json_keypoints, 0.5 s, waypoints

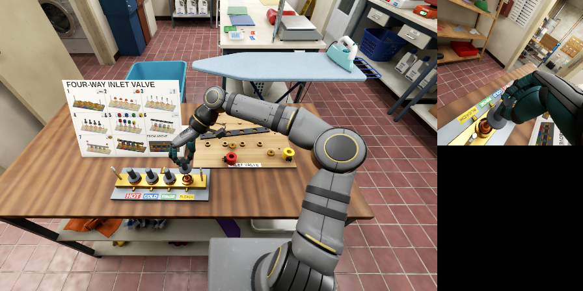R 357 272 1007, -30 5 -95, -26 96 13, 11, tips 13 27 104, 20 49 105, 5 52 105. Base. Camera 18 160 1479, 65 0 -76, 1 -100 0
{"arm": {"points": [392.8, 266.5, 1121.5, 361.4, 257.2, 1005.0, 353.2, 287.2, 1009.0], "thumb": [12.6, 26.5, 103.9], "index": [20.2, 49.5, 104.9], "middle": [4.9, 51.5, 105.1]}, "base": [0.0, 0.0, 0.000]}

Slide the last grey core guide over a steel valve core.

{"arm": {"points": [391.2, 267.9, 1119.8, 358.1, 263.6, 1004.1, 352.6, 282.6, 1006.7], "thumb": [12.9, 41.1, 98.8], "index": [19.2, 43.3, 102.8], "middle": [4.9, 42.5, 101.1]}, "base": [0.2, -0.2, 0.001]}
